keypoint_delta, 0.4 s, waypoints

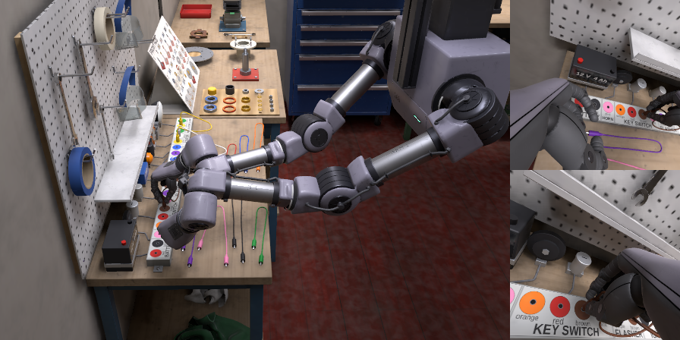R -262 938 1231, -10 100 0, -93 -9 36, 2, tips 14 40 124, 21 56 125, 5 57 126, -12 43 56, -28 40 51. L -186 877 1053, 14 56 82, 84 -51 20, 11, tips 15 -28 108, 22 -64 109, 5 -44 74, -11 -40 66, -27 -38 59. Base. Camera 1000, 0 56 83, 100 0 0

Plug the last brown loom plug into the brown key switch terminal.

R506518500497501501505501498t506534482i499483492m500481490r500500500l500500500 L500500500496502499504498501t500501500i500499500m500500500r500499499l500500500 B500500500
